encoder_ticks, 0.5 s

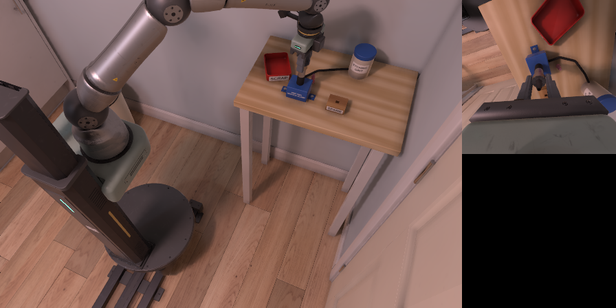R joints 50 42 -1 65 0 73 52, 446 -495 130, 0 0 -100, 98 -21 0, 27. Torso joints 456. Base. Camera -360 -642 890, 48 25 -84, 40 -92 -5
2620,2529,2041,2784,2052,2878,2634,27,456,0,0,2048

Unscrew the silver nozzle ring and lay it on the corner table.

2700,2530,2187,2787,1953,2881,1971,0,456,0,0,2048
